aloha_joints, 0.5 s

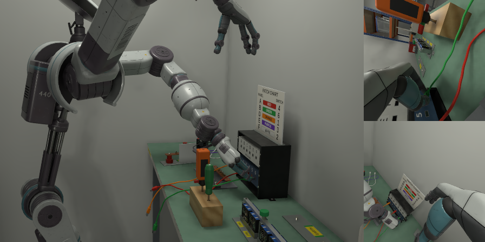R joints 19 122 22 123 108 -66 43, 500 -334 1456, 0 0 -100, 100 0 0, 119, tips 21 -14 152, 30 130 154, 6 130 155. L joints 109 7 -126 99 0 -17 47, 625 -285 961, 64 -27 -72, 35 94 -4, 0, tips 21 -45 153, 24 -74 155, 9 -56 79. Torso joints 544. Base. Camera -346 -1419 1470, 50 85 -19, 86 -50 2
[1.898, 0.114, -2.200, 1.725, 0.000, -0.301, 0.827, 0.00, 0.021, -0.045, 0.153, 0.024, -0.074, 0.155, 0.009, -0.056, 0.079, 0.333, 2.130, 0.382, 2.145, 1.883, -1.147, 0.758, 1.00, 0.021, -0.014, 0.152, 0.030, 0.130, 0.154, 0.006, 0.130, 0.155, 0.544, 0.000, 0.000, 0.000]

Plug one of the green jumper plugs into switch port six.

[1.876, 0.123, -2.182, 1.701, -0.011, -0.288, 0.826, 0.00, 0.023, -0.058, 0.149, 0.026, -0.060, 0.151, 0.009, -0.056, 0.079, 0.329, 2.133, 0.383, 2.144, 1.883, -1.145, 0.758, 1.00, 0.021, -0.014, 0.152, 0.030, 0.130, 0.154, 0.006, 0.130, 0.155, 0.544, 0.000, 0.000, 0.000]
